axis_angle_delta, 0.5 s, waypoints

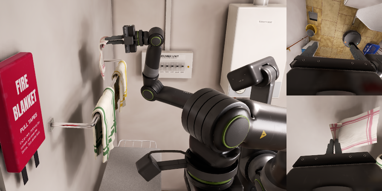R 604 -335 1562, 99 -11 -9, -9 0 -100, 4. L 395 564 1434, 0 0 -100, 0 -100 0, 110. Camera 498 871 1805, -4 -92 -38, -100 4 0

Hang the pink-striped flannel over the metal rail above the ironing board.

right position: -1.0 0.7 -9.4; rotation: 0.98 0.01 -0.20 0.1; gripper: 0.0
left position: 0.0 0.0 0.0; rotation: 0.51 -0.86 0.11 0.1
